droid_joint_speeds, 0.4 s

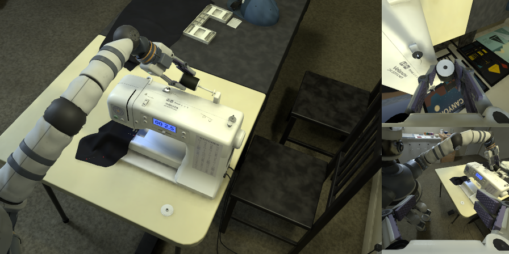R joints 147 45 70 79 -3 -88 111, 315 -102 496, -26 83 -49, 93 35 10, 120. L joints 138 15 -54 46 -110 69 70, 575 475 357, 68 -12 -73, 63 60 49, 40. Torso joints 440. Camera 274 -236 1145, 26 54 -80, 93 -36 6

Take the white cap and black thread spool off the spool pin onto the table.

[0.00, 0.00, 0.00, 0.00, 0.00, 0.00, 0.00, 0.00, 0.11, 0.07, -0.06, 0.11, -0.02, 0.07, -0.14, 0.73, 0.000]
